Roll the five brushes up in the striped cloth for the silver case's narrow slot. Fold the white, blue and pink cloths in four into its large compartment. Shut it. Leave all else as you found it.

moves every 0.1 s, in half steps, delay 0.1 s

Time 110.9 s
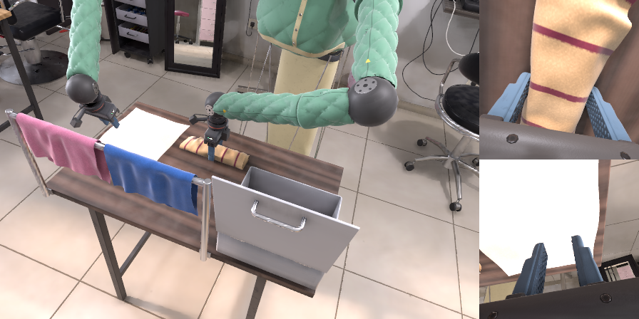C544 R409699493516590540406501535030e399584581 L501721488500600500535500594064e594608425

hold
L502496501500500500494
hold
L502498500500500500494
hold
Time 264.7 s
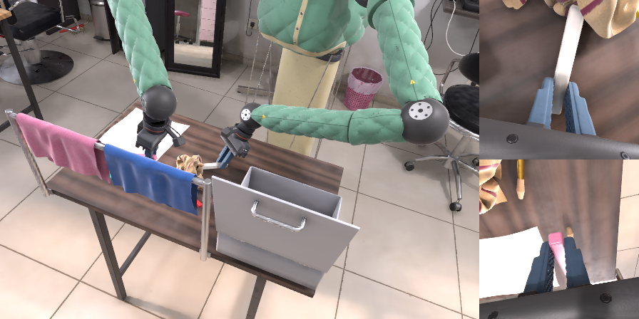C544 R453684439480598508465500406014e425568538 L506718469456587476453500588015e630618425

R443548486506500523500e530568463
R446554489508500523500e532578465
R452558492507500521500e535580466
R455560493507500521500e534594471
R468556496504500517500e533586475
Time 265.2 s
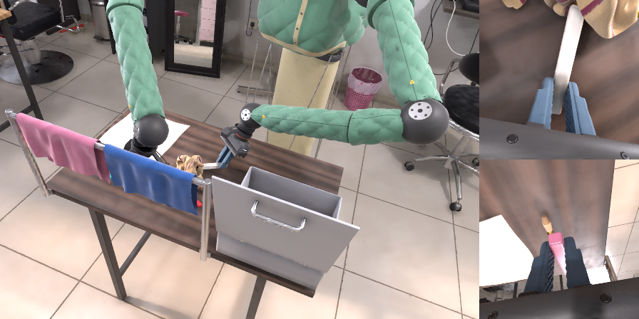C544 R437699434461591515465500406014e431580531 L506718469456587476453500588015e629619425

R479554499503498514500
R486546502502498508500
R492544502
R496538501e522564490
R496532501e517568496
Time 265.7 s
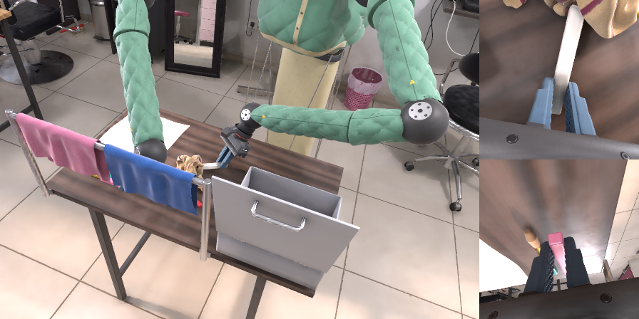C544 R431713433452586518465500406014e436594527 L506718469456587476453500588015e629618425

R497526503e516560498
R499518504e518542491
R500506502
R500500502
hold
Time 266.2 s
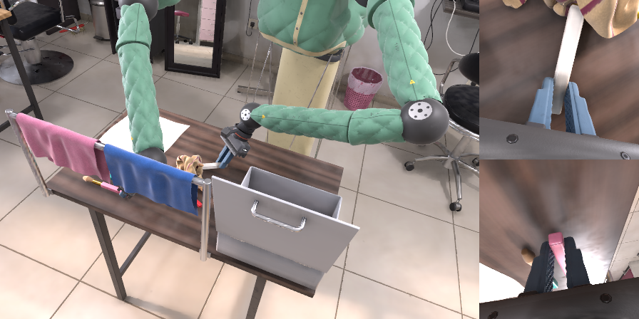C544 R431719433452586518465500406014e437602528 L506718469456587476453500588015e629618425

hold
R499498504500500500521
hold
hold
R500496502
hold
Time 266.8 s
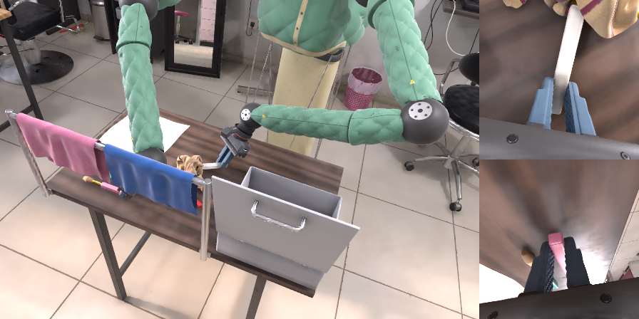C544 R431720433452586518465500406014e437602528 L506718469456587476453500588015e629618425

hold
hold
hold
hold
hold
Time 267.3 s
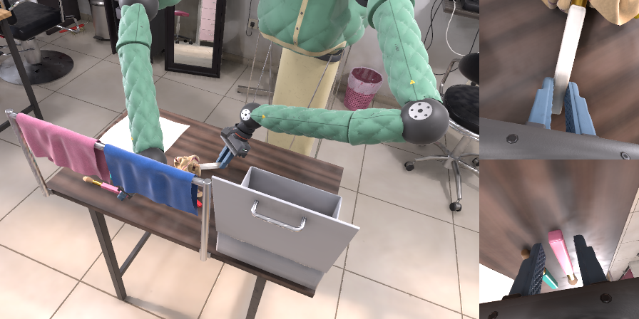C544 R431720433452586518465500406035e437602528 L506718469456587476453500588015e629618425

hold
hold
R505480503
R511462501
R517446502
R522440505
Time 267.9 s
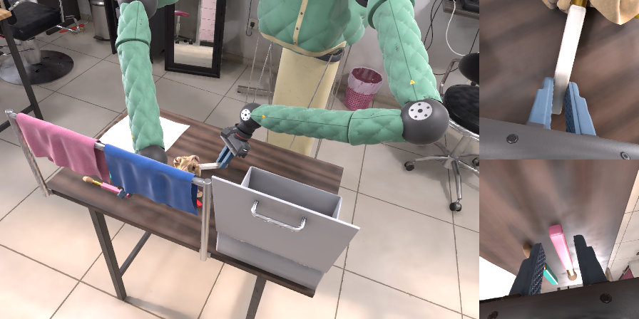C544 R432716433452586518465500406035e436600528 L506718469456587476453500588015e629618425

R521440509496500493500e489474505
R520444513494500483500
R520448520492502477500
R522454523491502473500
R521458528489500472500
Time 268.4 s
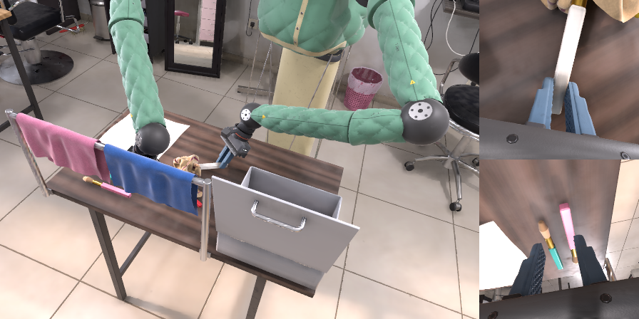C544 R437703434459590515465500406035e428590535 L506718469456587476453500588015e629618425

R522458529488500470500
R525462533488500470500e461502549
R528466536489500472500e463504551
R531474540491500471500e466512552
R533480541490500469500
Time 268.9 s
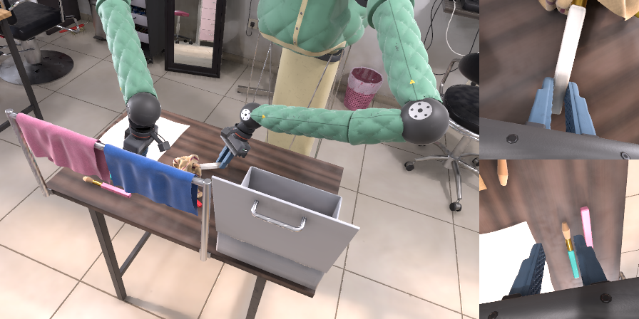C544 R443693441482598506465499406035e415586550 L506718469456587476453500588015e630618425

R538486542489500472500
R544488542489500472500
R554490542491500473500e480532544
R557492539492500475500e486530535
R556494533493500479500e489526530
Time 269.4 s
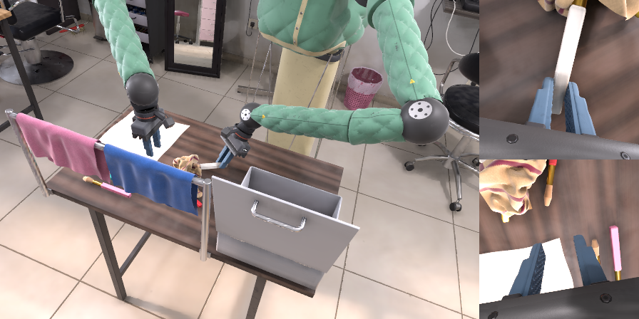C544 R453689452507600497465500406035e406590566 L506718469456587476453500588015e630618425

R549498531494500483500e494524518
R539496523495500487500e497524513
R529496517498500490500e500518506
R517498510e502514500
R505498505500500498500
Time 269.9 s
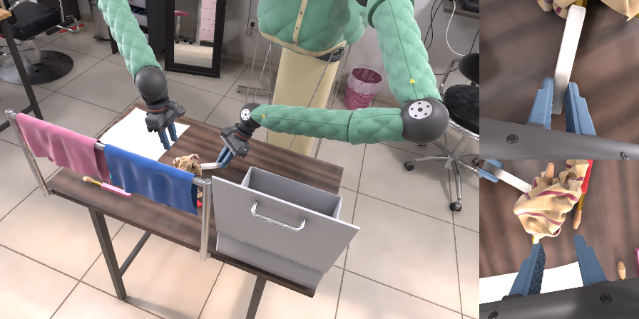C544 R466688459523597491465500406035e403594573 L506718469456587476453500588015e630618425

hold
hold
hold
hold
hold
hold
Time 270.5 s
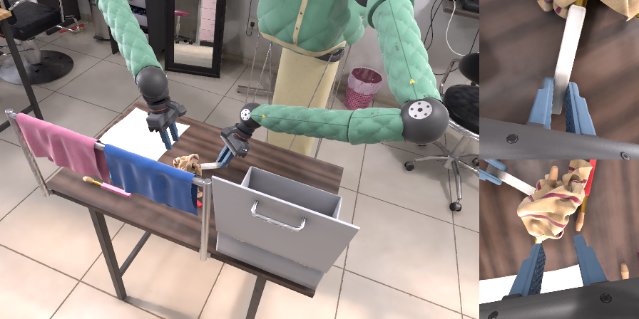C544 R467688460524597491465500406035e403594574 L506718469456587476453500588015e630618425

hold
hold
hold
hold
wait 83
R506492499501502504500
